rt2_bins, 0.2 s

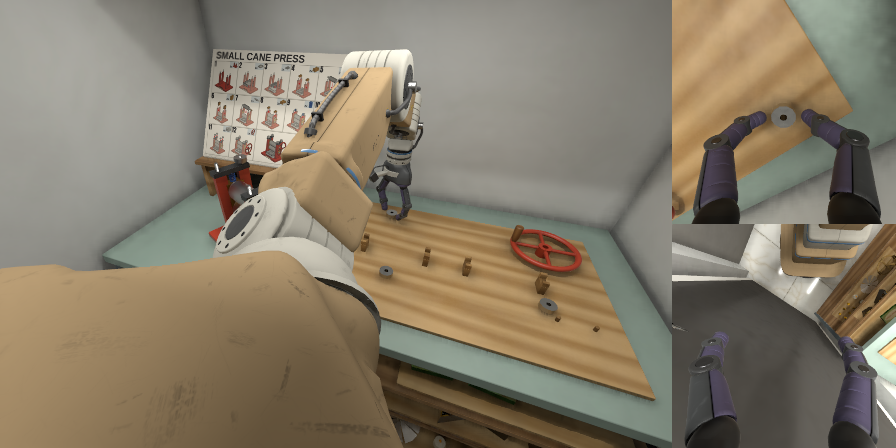R 347 -216 298, 0 0 -100, 0 100 0, 126, tips 0 -74 146, 0 74 147. L 311 725 30, 0 0 -100, -38 93 0, 41, tips 0 29 146, 0 -29 146. Base. Head 80 36. Camera 47 89 479, 14 79 -59, 99 -17 0

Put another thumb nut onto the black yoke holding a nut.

0 128 128 128 128 128 128 0 128 128 128 128 128 128 128 128 126 128 128 128 193 128 126 128 128 130 127 128 128 128 128 128
